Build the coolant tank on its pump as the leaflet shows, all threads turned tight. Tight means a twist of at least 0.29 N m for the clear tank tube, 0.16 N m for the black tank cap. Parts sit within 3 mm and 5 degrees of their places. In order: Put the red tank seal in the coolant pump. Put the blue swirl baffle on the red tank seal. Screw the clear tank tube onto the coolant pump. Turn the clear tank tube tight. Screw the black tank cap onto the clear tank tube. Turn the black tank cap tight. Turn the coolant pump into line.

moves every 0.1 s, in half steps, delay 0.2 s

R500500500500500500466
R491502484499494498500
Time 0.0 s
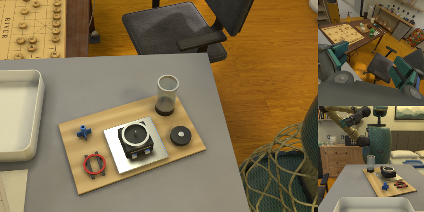C554 R532617441443548567576498565112e605571515

R477506462499488496500
R462522441500480493500
R454540427498474491500e449496468
R448554424497472490500e439504465
R446558420497470490500e439506465
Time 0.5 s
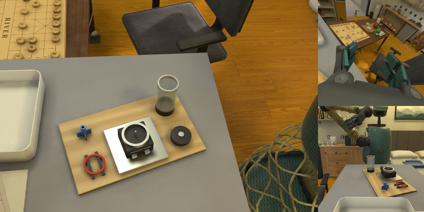C554 R526620432438551560568496573078e602568511

R447558418497468490500e442506466
R448556419496470491500e443508467
R449556421496470491500e442514468
R449556421496470488500e442520468
R449556421496470488500e442520468
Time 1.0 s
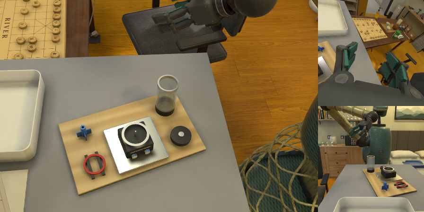C554 R513634413431558543548492587078e585569500

R448556419496468491500e442524468
R448558419496468491500e445526469
R448558419496470491500e445530469
R449556421496470491500e445532469
R449556421496468491500e445534469
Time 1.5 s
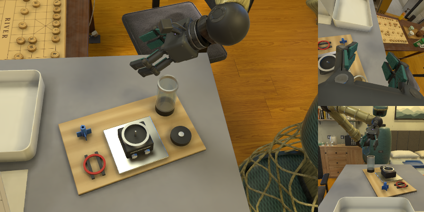C554 R498652389429567520519491598078e569574489

R449556421496468491500e446536468
R449558421497470490500e447540465
R449558421497470490500e448542464
R449556421496470491500e449544465
R447556422496470491500e450546462
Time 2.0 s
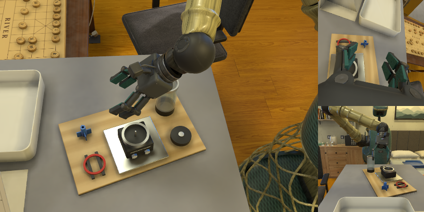C554 R484667367433574500491492599078e554583478

R447558422496470491500e451548461
R451556424496470491500e453550460
R454552427496472491500e456550461
R460542440497476492500e465542466
R473530457496482495500e475534476
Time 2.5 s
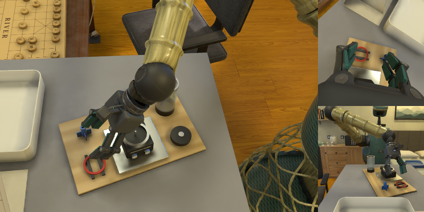C554 R470683345443580481464497593078e540595466

R485514476
R494504492497496500500
hold
R500500500500500500500
hold
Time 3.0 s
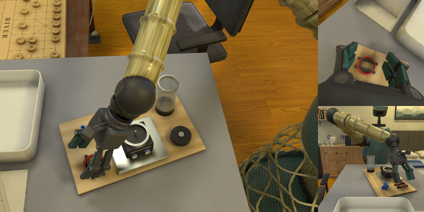C554 R465688337449582474454500589078e534602460

hold
R506508501
R514522502
R514524502
hold
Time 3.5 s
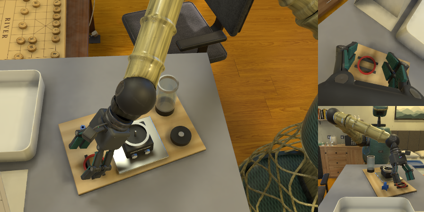C554 R466690337449582474455500589078e534602460

hold
R500500500
R500506500
R500510500
hold
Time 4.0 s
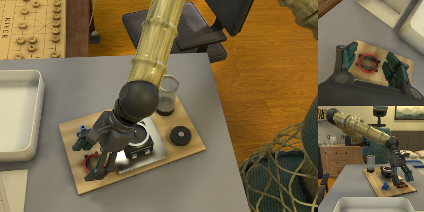C554 R467692337449582474455500589078e534602460

hold
R502500499500500500474
hold
R500500500
hold
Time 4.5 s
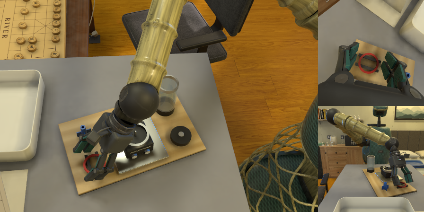C554 R467694337449582474455500589062e534603459

hold
R500498500500500500494
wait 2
R502500499
R502494499
R500468500e508490507
R501436502e514480512
R512416506e523468518
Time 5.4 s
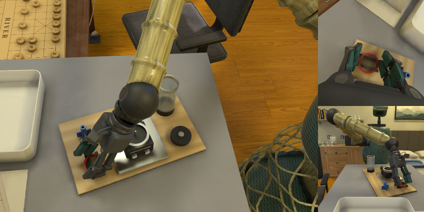C554 R467693337449582474455500589056e534603460

R524414512e529462526
R547438527500502500500e533466541
R567464540e535472554
R578486549e537480560
R580500548e533488558
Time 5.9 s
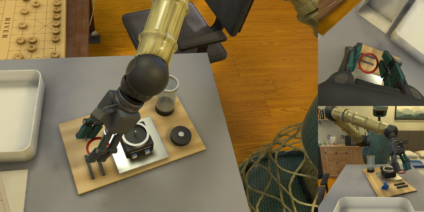C554 R473674341448582474455500589056e540595466

R569518539e523498545
R550528530e513504530
R527530517
R508522504
R502516499
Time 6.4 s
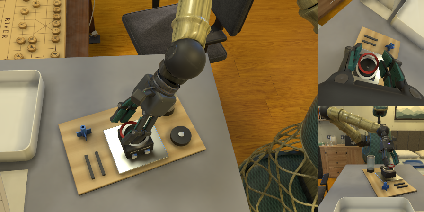C554 R491675353448581474455500590056e548592480

R500510497
R502504499
R500502500
hold
hold
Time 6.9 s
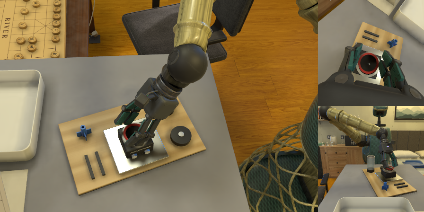C554 R492679353449582474455500590056e547593480

R503500500
R505502504
R502504503
R501504502500502500510
hold
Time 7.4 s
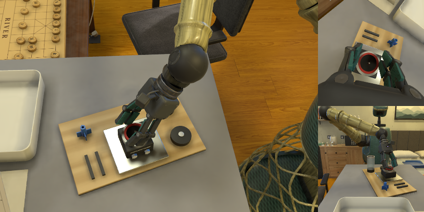C554 R493680354448582474455500590056e547593480

R502500499500500500500
hold
hold
hold
R476482505500502503478
R447468512e503504510
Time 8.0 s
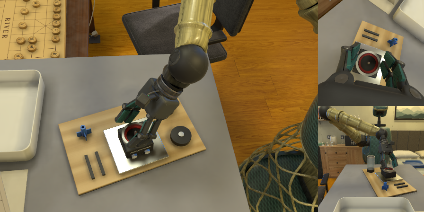C554 R493680354448582474456500590066e547593480

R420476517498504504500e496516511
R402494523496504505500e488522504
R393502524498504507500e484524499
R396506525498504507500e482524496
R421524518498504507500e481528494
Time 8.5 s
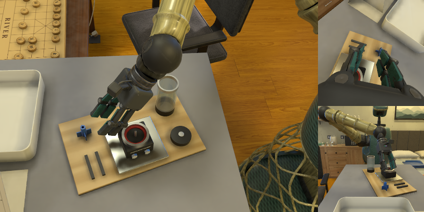C554 R474676358445580474458501591044e546596482

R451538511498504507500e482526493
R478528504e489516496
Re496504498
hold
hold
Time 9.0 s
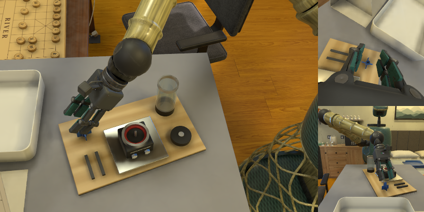C554 R458682361441577475461500592044e542602480

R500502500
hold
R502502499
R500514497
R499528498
